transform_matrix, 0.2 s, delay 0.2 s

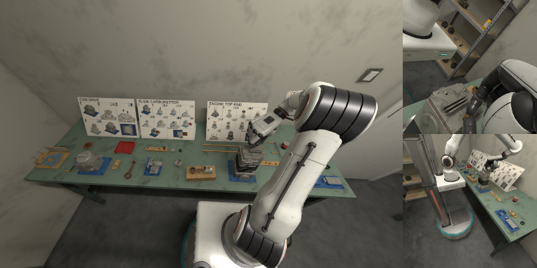R 457 -101 1037, -12 18 -98, -48 85 22, 0, tips 24 53 154, 26 79 157, 9 64 90, -14 60 80, -31 60 72. Base. Head 3 49. Camera 19 160 1634, 65 3 -76, 5 -100 0
matrix: -0.867 -0.484 -0.117 0.457 -0.497 0.848 0.185 -0.101 0.010 0.219 -0.976 1.037; gripper: 0.000; thumb: 0.024 0.053 0.154; index: 0.026 0.079 0.157; middle: 0.009 0.064 0.090; ring: -0.014 0.060 0.080; little: -0.031 0.060 0.072
base: 0.000 0.000 0.000
head: 0.053 0.862

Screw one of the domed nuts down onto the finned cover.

matrix: -0.581 -0.775 -0.249 0.454 -0.814 0.555 0.173 -0.101 0.004 0.303 -0.953 1.043; gripper: 0.003; thumb: 0.024 0.049 0.154; index: 0.025 0.084 0.156; middle: 0.009 0.062 0.100; ring: -0.014 0.059 0.085; little: -0.031 0.058 0.076
